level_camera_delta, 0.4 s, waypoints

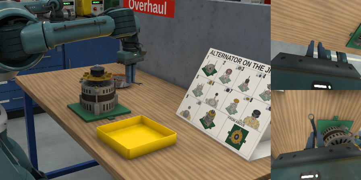R -17 409 1384, 0 100 0, -68 -1 -73, 9. L -368 349 1694, 0 100 0, 52 0 -86, 14. Base. Camera 547, 0 31 95, 100 -1 0

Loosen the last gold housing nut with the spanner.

R490502506500500500491 L500500500 B500500500
